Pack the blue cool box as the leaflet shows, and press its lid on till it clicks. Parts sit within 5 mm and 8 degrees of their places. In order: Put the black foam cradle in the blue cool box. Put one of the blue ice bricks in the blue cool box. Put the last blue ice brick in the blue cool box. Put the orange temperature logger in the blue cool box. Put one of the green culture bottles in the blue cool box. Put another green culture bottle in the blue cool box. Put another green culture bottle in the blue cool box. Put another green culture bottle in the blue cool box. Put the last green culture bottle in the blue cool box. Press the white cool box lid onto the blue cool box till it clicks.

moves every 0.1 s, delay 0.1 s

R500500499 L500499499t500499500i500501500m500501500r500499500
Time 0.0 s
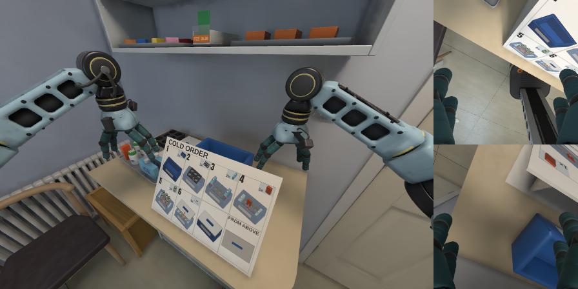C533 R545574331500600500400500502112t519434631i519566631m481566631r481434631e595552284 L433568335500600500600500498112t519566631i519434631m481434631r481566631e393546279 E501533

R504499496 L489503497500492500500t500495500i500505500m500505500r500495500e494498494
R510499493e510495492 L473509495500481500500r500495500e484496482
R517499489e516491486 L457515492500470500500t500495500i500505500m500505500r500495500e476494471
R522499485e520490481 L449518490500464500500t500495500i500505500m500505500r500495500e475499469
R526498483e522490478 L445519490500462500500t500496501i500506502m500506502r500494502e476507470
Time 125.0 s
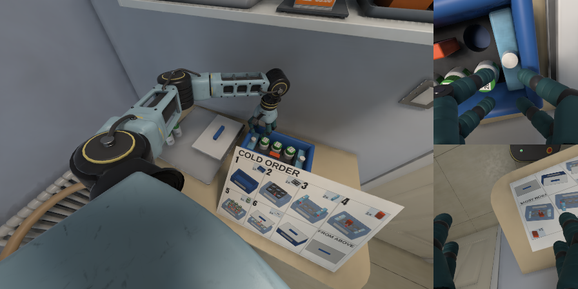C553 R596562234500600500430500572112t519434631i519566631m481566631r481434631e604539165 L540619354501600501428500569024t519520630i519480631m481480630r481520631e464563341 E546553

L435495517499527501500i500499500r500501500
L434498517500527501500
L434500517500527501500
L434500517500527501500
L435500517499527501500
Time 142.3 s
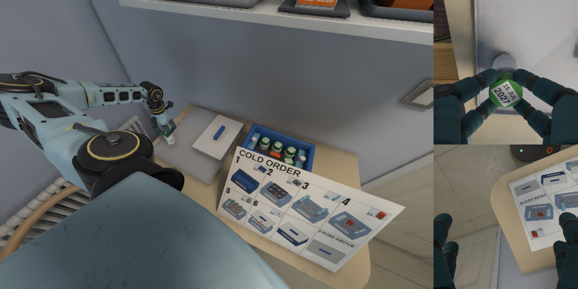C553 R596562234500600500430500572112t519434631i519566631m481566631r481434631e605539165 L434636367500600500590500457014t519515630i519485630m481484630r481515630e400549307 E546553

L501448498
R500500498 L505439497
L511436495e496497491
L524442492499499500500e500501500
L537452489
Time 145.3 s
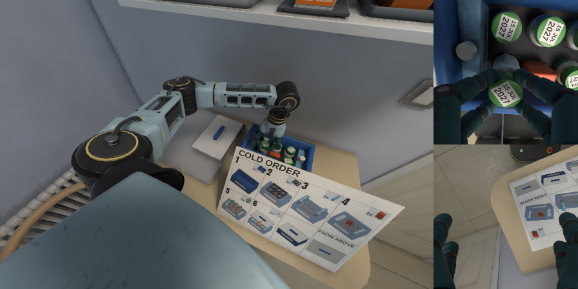C553 R596562234500600500430500572112t519434631i519566631m481566631r481434631e604539165 L546621336500600499592500461014t519515630i519485630m481484630r481515630e469568339 E546553

hold
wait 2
Lt500496499
L499499500
L498499501
hold
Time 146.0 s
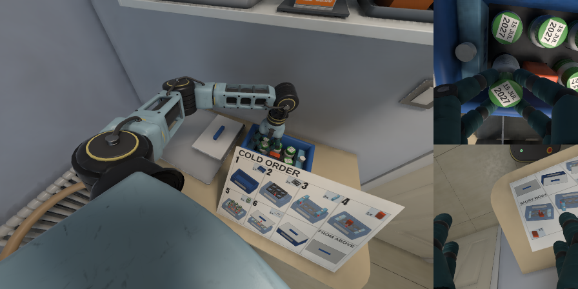C553 R596562234500600500430500572112t519434631i519566631m481566631r481434631e604539165 L546622336500600500592499461014t519516630i519485630m481485630r481515630e469568339 E546553

hold
hold
L498503499
L497507499501500500500
L496510499
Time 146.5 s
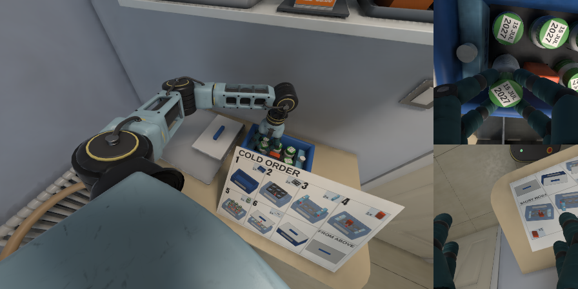C553 R596562234500600500430500572112t519434631i519566631m481566631r481434631e604539165 L546622337500600500592499461014t519516630i519485630m481485630r481515630e469568339 E546553

L497512499
L498518499
L499523499
L499522499e502506498
L499518499e502503499
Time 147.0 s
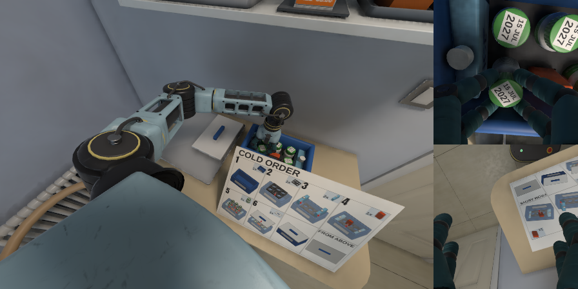C553 R596562234500600500430500572112t519434631i519566631m481566631r481434631e604539165 L545630336500600500592500461014t519516630i519485630m481485630r481515630e468571339 E546553

L499511500
hold
hold
hold
hold
L499501499t500498499i500504498m500505498r500495498
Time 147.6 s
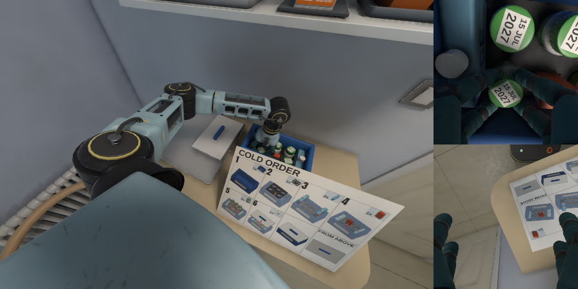C553 R596562234500600500430500572112t519434631i519566631m481566631r481434631e604539165 L545634337500600500592500461014t519516630i519485630m481485630r481515630e469572339 E546553

L499500499t500501500i500499500m500499500r500501500
Lt500502500i500498500m500498500r500502500
L498498499t500503500i500497500m500497500r500503500
L497489500
L495478503
L487467510
L478461518500501500500
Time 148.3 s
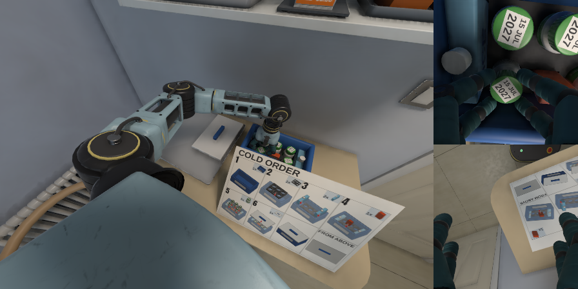C553 R596562234500600500430500572112t519434631i519566631m481566631r481434631e604539165 L544630337500600500592500461021t519519630i519482630m481481630r481519630e467570339 E546553

L466465528499502501500t500501500i500498500m500499500r500502500
L456473537499503501500t500502501i500498501m500498501
L450483543499504501500i500498501
L447491545500504501500m500498501r500501501
L447497545500504501500
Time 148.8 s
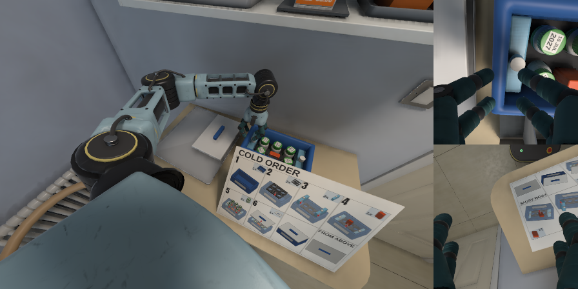C553 R596562234500600500430500572112t519434631i519566631m481566631r481434631e604539165 L530617350500600500591500458025t519521631i519480631m481480631r481520630e454564341 E546553

L447501545500504501500i500499500
L448505544500504501500
L450510542500503500500
L459519534500502500500
L470524524
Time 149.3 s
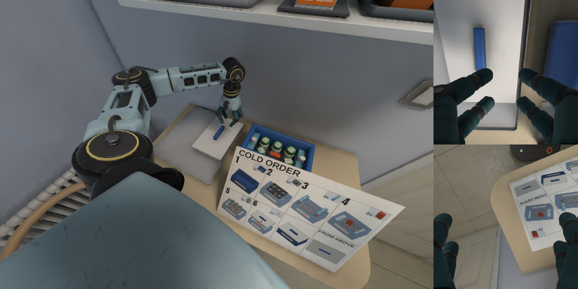C553 R596562234500600500430500572112t519434631i519566631m481566631r481434631e604539165 L508618369500600499588500452026t519521631i519478631m481479631r481521631e438561338 E546553

L483519513501501501500
hold
hold
hold
hold
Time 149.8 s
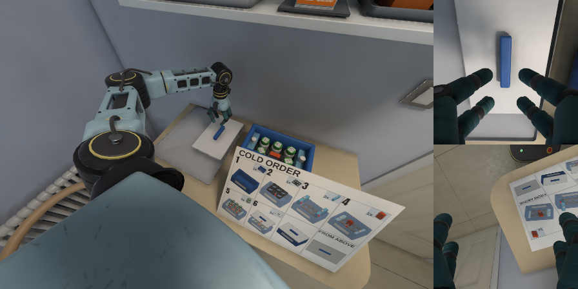C553 R596562234500600500430500572112t519434631i519566631m481566631r481434631e604539165 L500625376499600499587500451027t519521631i519478631m481479631r481521631e435562336 E546553

hold
hold
hold
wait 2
L500513499500500499500t500503500i500498500m500497500r500503500
L500526499
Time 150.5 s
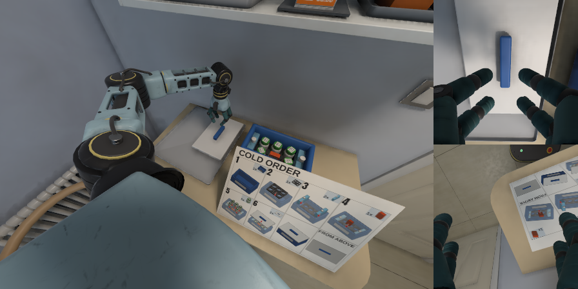C553 R596562234500600500430500572112t519434631i519566631m481566631r481434631e604539165 L500625376499600500587500451027t519521631i519478631m481479631r481521631e435562337 E546553

L500537499i500498500
L500540500
L499538499
L499534499501500499500
L499527498
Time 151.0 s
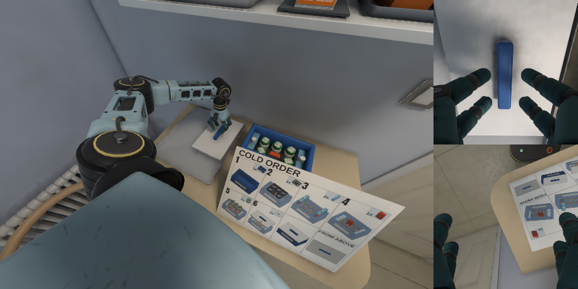C553 R596562234500600500430500572112t519434631i519566631m481566631r481434631e604539165 L500641376500600499587500451032t519524631i519476631m481476631r481524631e437566337 E546553

L499520499
L499511499
hold
hold
hold
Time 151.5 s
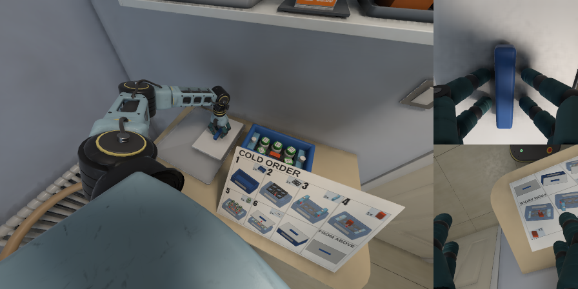C553 R596562234500600500430500572112t519434631i519566631m481566631r481434631e604539165 L500648376501600500587499451032t519524631i519476631m481476631r481524631e438569337 E546553

Lt500489500i500512500m500512500r500488500
hold
Lt500494500i500506500m500506500r500494499
Lt500494497i500511495m500511495r500489495
Lt500484492i500526486m500526486r500474486
Lt500475486i500538475m500538475r500462475
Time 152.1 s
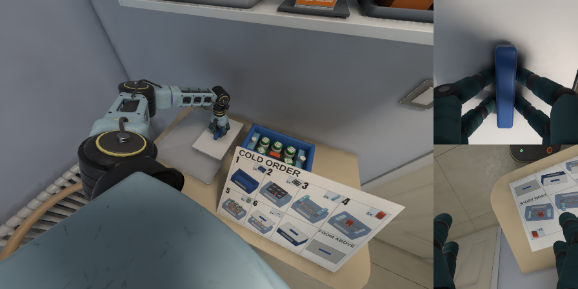C553 R596562234500600500430500572112t519434631i519566631m481566631r481434631e604539165 L500648376501600500587499451016t519516631i519484631m481483631r481516631e438569337 E546553

L500494499t500475486i500538475m500538475r500462474
L500486499i500537475
L500472499
L500458499
L500446499r500463475e493481501
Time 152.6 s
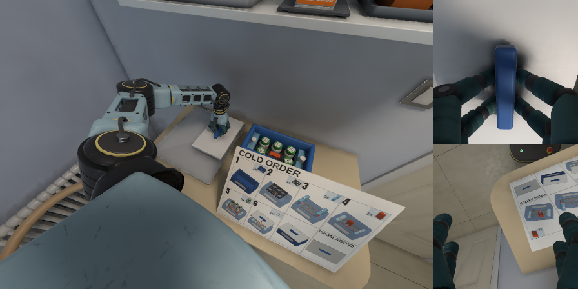C553 R596562234500600500430500572112t519434631i519566631m481566631r481434631e604539164 L500644376501600500587499451013t519514630i519485630m481485630r481514630e437568336 E546553

L500438498
L504438496500503500500
L511442491499508500500
L522454485499516500500
L533469477498525500500
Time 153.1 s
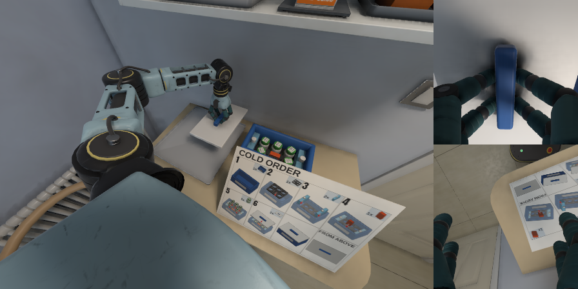C553 R596562234500600500430500572112t519434631i519566631m481566631r481434631e604539165 L501620375501600500586499448013t519514629i519485630m481485630r481514630e434560337 E546553

L542483472498531500500
L548492469499535500500
L550496467499537500500
L550498466499538500500
L550498466498537500500
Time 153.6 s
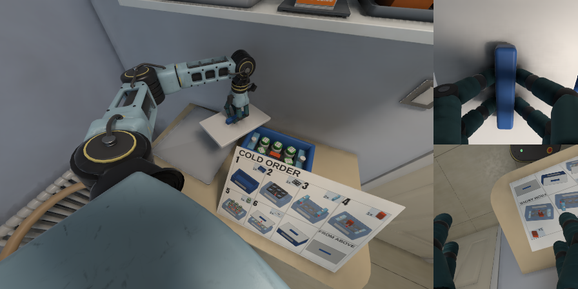C553 R596562234500600500430500572112t519434631i519566631m481566631r481434631e604539165 L519612364500600498554498416013t519514629i519485630m481485630r481514630e446561340 E546553

L550499466498537500500
L550499466498537500500
L550499466498537500500
L549498467498537500500
L548498468499536500500
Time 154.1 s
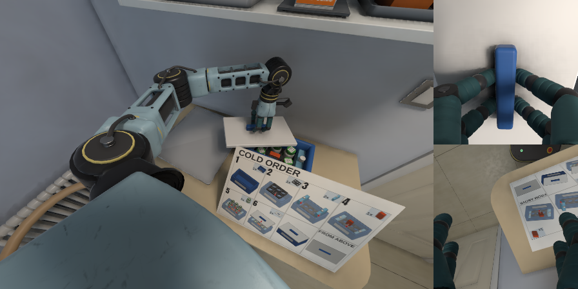C553 R596562234500600500430500572112t519434631i519566631m481566631r481434631e604539165 L542612350497600495500495400013t519514629i519485630m481485630r481514630e467562340 E546553

L543498470499532500500
L535499475500527499500
L524499483500519499500
L512499491
hold
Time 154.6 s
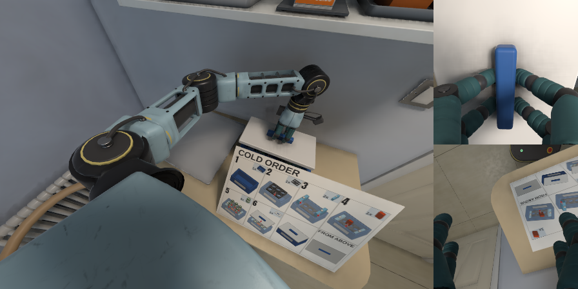C553 R596562234500600500430500572112t519434631i519566631m481566631r481434631e604539165 L559612338494600496455493411013t519514629i519485630m481485630r481514630e485562336 E546553

hold
hold
hold
hold
hold
L498499500
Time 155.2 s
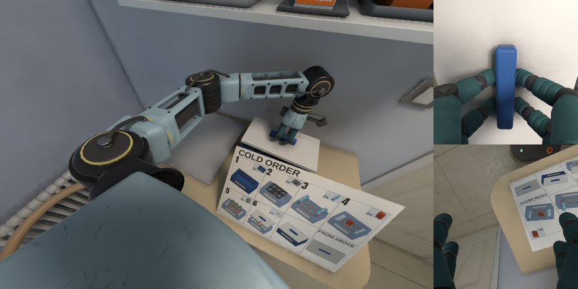C553 R596562234500600500430500572112t519434631i519566631m481566631r481434631e604539165 L561612337495600496452494412013t519514629i519485630m481485630r481514630e487562335 E546553

L497499500
Li500538474m500538474
hold
hold
L498502498
L498506496
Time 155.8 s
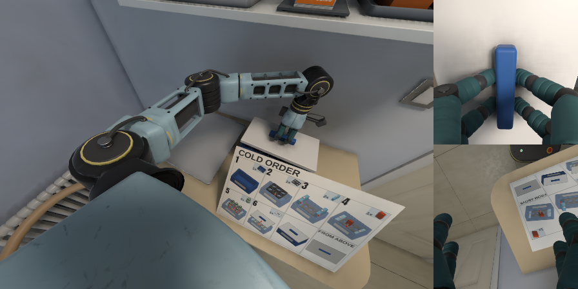C553 R596562234500600500430500572112t519434631i519566631m481566631r481434631e604539165 L560612337495600496452494412013t519514629i519485630m481485630r481514630e487562335 E546553

L498509496
L498509498
L500506499
L501503500
L503501501
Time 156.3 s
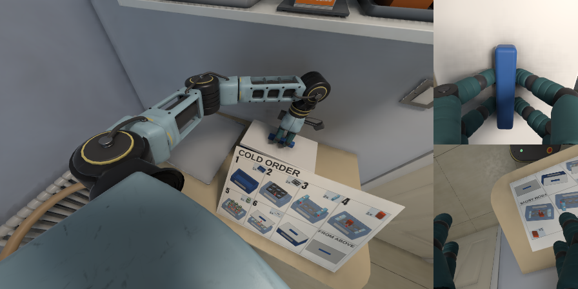C553 R596562234500600500430500572112t519434631i519566631m481566631r481434631e604539165 L560615336495600496453494412013t519514629i519485630m481485630r481514630e486563335 E546553

L503500501501500499500
L501500500502500498500
L500502499503500497500
L499503498503500496500
L498504497503500496500
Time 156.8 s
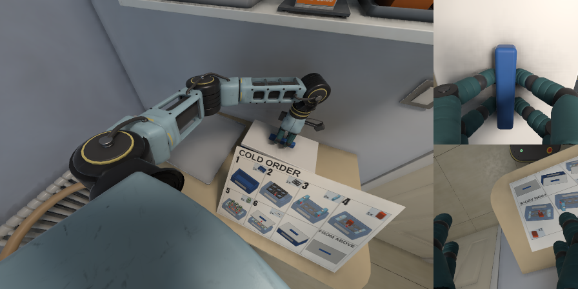C553 R596562234500600500430500572112t519434631i519566631m481566631r481434631e604539165 L562616337496600498453496412013t519514629i519485630m481485630r481514630e487564335 E546553

L498505497
L497507497
L497508498
L497511498
L497513498
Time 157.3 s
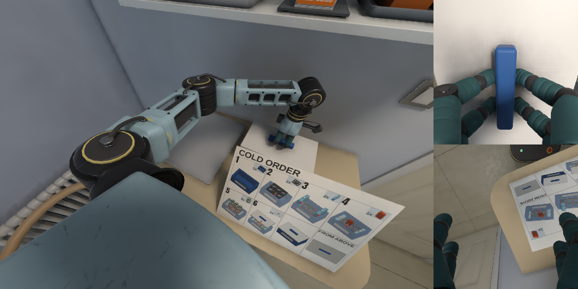C553 R596562234500600500430500572112t519434631i519566631m481566631r481434631e604539165 L561618337500600501453501412013t519514629i519485630m481485630r481514630e484565336 E546553

L497515498
hold
hold
L498514498
hold
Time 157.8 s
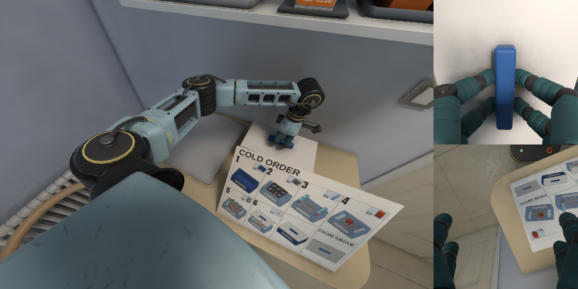C553 R596562234500600500430500572112t519434631i519566631m481566631r481434631e605539166 L561618338501600501453502412013t519514629i519485630m481485630r481514630e485565337 E546553

hold
L498510498
L498506499
L498503499
L498499499
L498497499
L498496499
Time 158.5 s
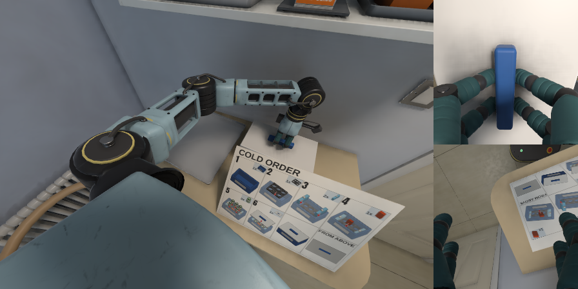C553 R596562234500600500430500572112t519434631i519566631m481566631r481434631e604539165 L561618337500600501453501412013t519514629i519485630m481485630r481514630e484565336 E546553

L498495499
hold
hold
L499498499t500487495i500521490m500521490r500479490
L499499499t500499500i500500499m500499500r500500499
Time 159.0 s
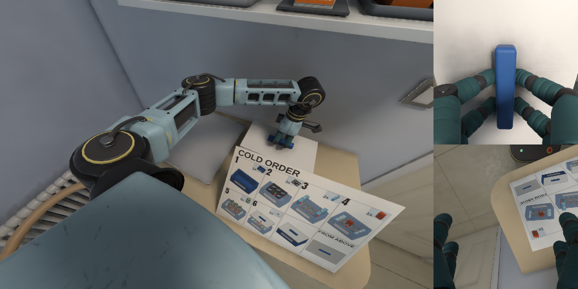C553 R596562233500600500430500572112t519434631i519566631m481566631r481434631e603539164 L560618336500600500453500412013t519514629i519485630m481485630r481514630e483564336 E546553

Lt500502500i500498500m500498500r500502500
L498498499t500504500i500496500m500496500r500504500
L498491500t500511500i500490500m500490500r500511500
L495481502t500521501i500478500m500478500r500521501
L488470507i500482500m500482500
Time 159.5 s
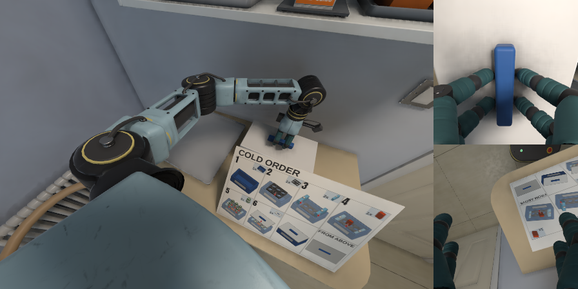C553 R596562234500600500430500572112t519434631i519566631m481566631r481434631e604539165 L560616337500600500452500412030t519523630i519477631m481477631r481522630e484564336 E546553

L478464513i500489500m500489500
L466465521
L454471528
L446481533
L443490536
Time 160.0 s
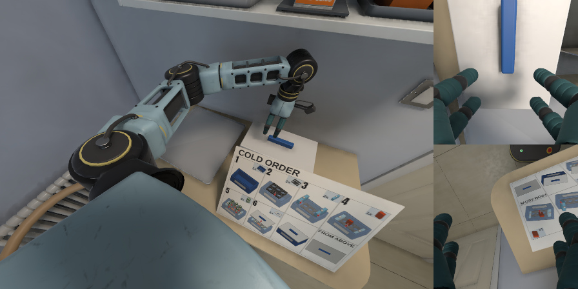C553 R596562234500600500430500572112t519434631i519566631m481566631r481434631e604539165 L548602345501600501452501412059t519538631i519462631m481462631r481537631e474559340 E546553

L441496537
L442499536
L446500533
L454500528
L469500518500500500500
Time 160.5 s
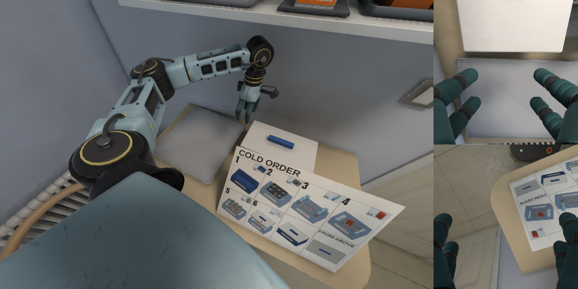C553 R596562234500600500430500572112t519434631i519566631m481566631r481434631e604539165 L524600360501600500452500412059t519538631i519462631m481462631r481537631e452558341 E546553

hold
hold
hold
hold
L499499499
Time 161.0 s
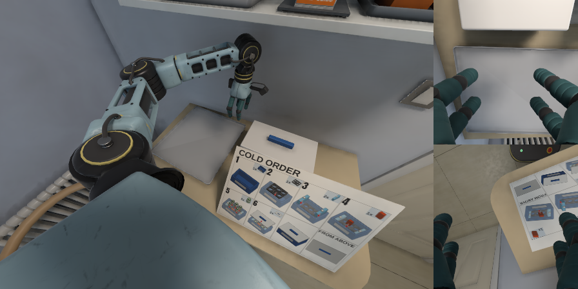C553 R596562234500600500430500572112t519434631i519566631m481566631r481434631e604539165 L519601364501600500452500412059t519538631i519462631m481462631r481537631e446557340 E546553

hold
hold
hold
hold
hold
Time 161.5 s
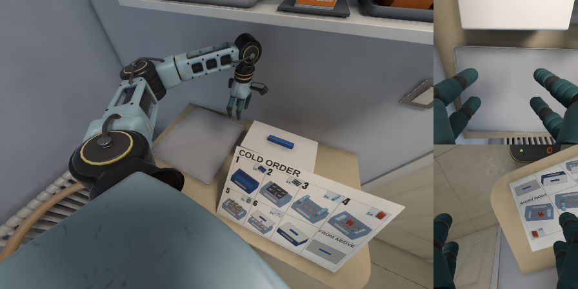C553 R596562234500600500430500572112t519434631i519566631m481566631r481434631e604539165 L519600364501600500452500412059t519538631i519462631m481462631r481537631e446557340 E546553

hold
hold
hold
hold
hold
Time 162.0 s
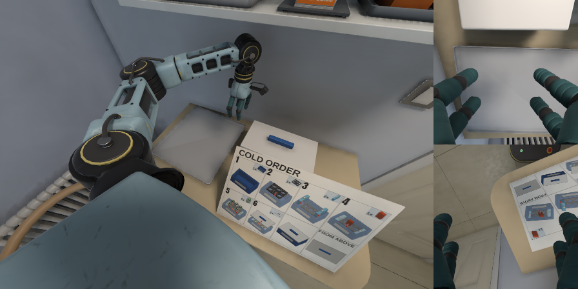C553 R596562234500600500430500572112t519434631i519566631m481566631r481434631e604539165 L519600364501600500452500412059t519538631i519462631m481462631r481537631e446557340 E546553

done
